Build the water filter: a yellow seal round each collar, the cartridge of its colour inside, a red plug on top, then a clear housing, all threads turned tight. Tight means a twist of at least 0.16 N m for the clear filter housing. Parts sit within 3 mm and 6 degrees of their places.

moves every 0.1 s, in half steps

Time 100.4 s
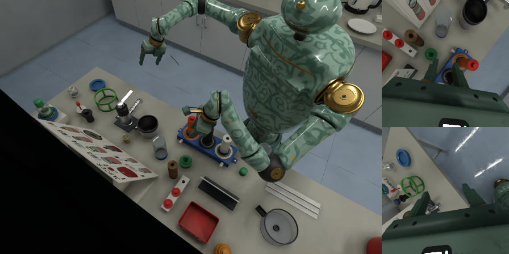C556 R450684477465594500583531546080e516632532 L503680365463593506514499599034e572668324

L491534402498492500500
L489544408500494500500
L488554412500494500500
L484558414498492502500
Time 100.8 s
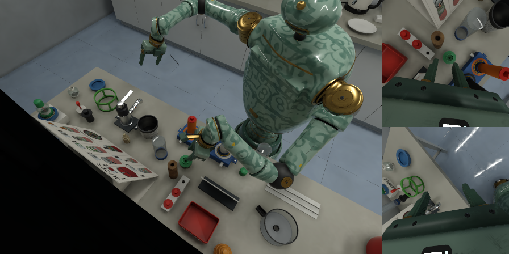C556 R450684477465594500583531546080e516632532 L501689345463593504510499600034e580675321

L478556419498492502500
L476552419498492500500
L474548427
L476542437500496500500
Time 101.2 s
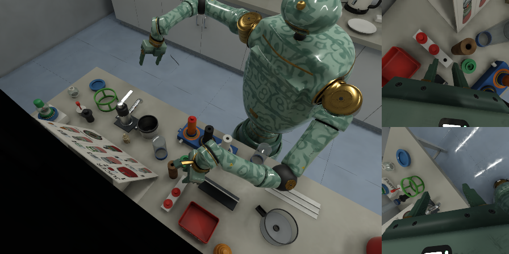C556 R450684477465594500583531546080e516632532 L496701328464593502505500600034e583677320

L479534451500494502500
L483526464
L492514482
hold
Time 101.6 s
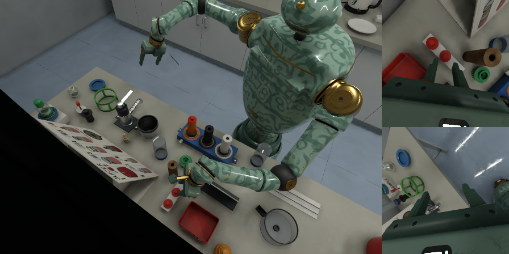C556 R450684477465594500583531546080e516632532 L493707320464593501502499600034e583676320

hold
L500498502
hold
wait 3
L498498502
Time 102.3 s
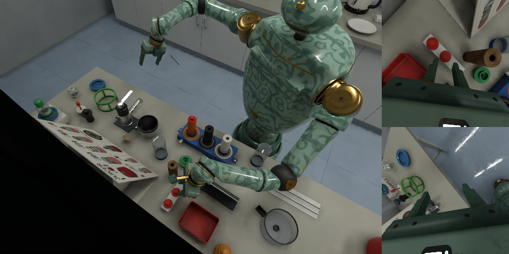C556 R450684477465594500583531546080e516632532 L493707320463593501502500600034e583677320

hold
L500498500
hold
hold
L496512500500500498500
